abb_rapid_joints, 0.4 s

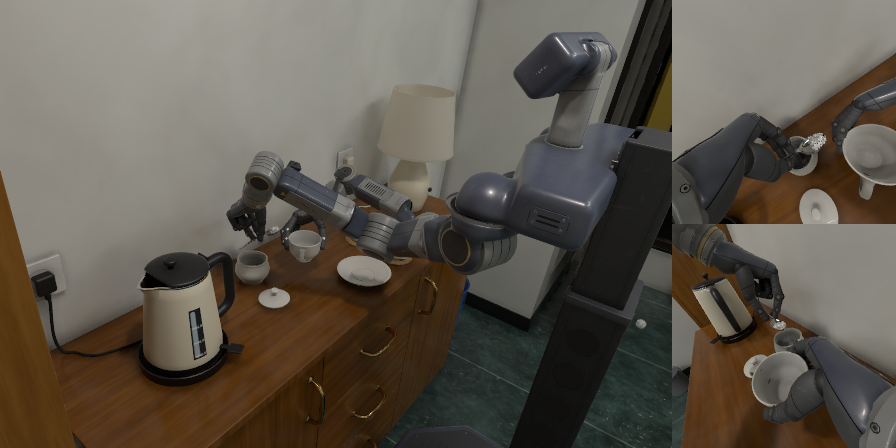R joints -32 57 48 52 20 -93 -21, 558 97 893, -49 59 -64, 77 63 -1, 77, tips 15 1 125, 21 93 126, 4 92 126, -12 90 122, -28 91 109. L joints -20 65 51 76 -24 -98 -31, 615 215 946, -11 -17 -98, -99 11 10, 2, tips 14 -37 124, 24 -54 125, 6 -54 125, -10 -42 57, -22 -42 51. Torso joints 528. Camera -128 932 1529, 51 -72 -47, -79 -61 8
T_ROB_R: MoveAbsJ [-31.9,56.7,48.1,52.2,20.0,-92.5,-21.2], vmax, fine, tool0;
T_ROB_R: g_MoveTo 76.8;
T_ROB_R: Set_thumb [15.3,0.7,124.6];
T_ROB_R: Set_index [21.1,92.6,125.6];
T_ROB_R: Set_middle [3.9,92.4,125.6];
T_ROB_R: Set_ring [-12.4,90.2,121.7];
T_ROB_R: Set_little [-27.6,90.8,108.7];
T_ROB_L: MoveAbsJ [-20.1,65.4,51.1,76.1,-24.2,-97.7,-31.4], vmax, fine, tool0;
T_ROB_L: g_MoveTo 2.1;
T_ROB_L: Set_thumb [14.2,-37.2,124.5];
T_ROB_L: Set_index [24.0,-54.0,125.4];
T_ROB_L: Set_middle [6.0,-54.4,125.4];
T_ROB_L: Set_ring [-10.1,-42.2,56.7];
T_ROB_L: Set_little [-21.8,-41.6,51.1];
Set_torso [527.8];

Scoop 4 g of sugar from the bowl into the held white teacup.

T_ROB_R: MoveAbsJ [-24.1,66.4,45.0,28.9,18.6,-86.2,-27.0], vmax, fine, tool0;
T_ROB_R: g_MoveTo 61.6;
T_ROB_R: Set_thumb [17.0,12.9,125.6];
T_ROB_R: Set_index [20.7,81.7,126.6];
T_ROB_R: Set_middle [4.0,92.3,125.6];
T_ROB_R: Set_ring [-12.4,89.8,121.7];
T_ROB_R: Set_little [-28.0,92.2,108.1];
T_ROB_L: MoveAbsJ [-29.3,58.9,46.1,86.7,-27.8,-96.1,-29.8], vmax, fine, tool0;
T_ROB_L: g_MoveTo 0.0;
T_ROB_L: Set_thumb [14.8,-44.9,122.3];
T_ROB_L: Set_index [22.6,-50.5,124.2];
T_ROB_L: Set_middle [5.6,-51.6,123.9];
T_ROB_L: Set_ring [-10.5,-41.6,56.6];
T_ROB_L: Set_little [-21.2,-40.8,51.5];
